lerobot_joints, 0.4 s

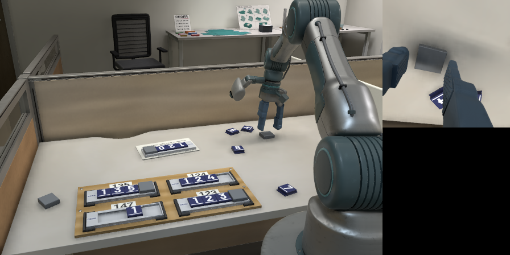R joints 25 53 68 9 62 -21, 662 -261 44, 2 14 -99, 15 98 14, 53. Torso joints 60. Base. Camera -323 473 532, 84 -38 -38, -41 -91 0
{"j1.pos": 25.2, "j2.pos": 52.8, "j3.pos": 67.8, "j4.pos": 8.6, "j5.pos": 62.0, "j6.pos": -21.0, "grip.pos": 58, "t1.pos": 60.0, "forward.pos": 0.0, "left.pos": 0.0, "turn_left.pos": 0.0}

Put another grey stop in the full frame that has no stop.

{"j1.pos": 25.2, "j2.pos": 54.4, "j3.pos": 68.7, "j4.pos": 8.8, "j5.pos": 59.5, "j6.pos": -21.4, "grip.pos": 58, "t1.pos": 60.0, "forward.pos": 0.0, "left.pos": -0.1, "turn_left.pos": 0.0}
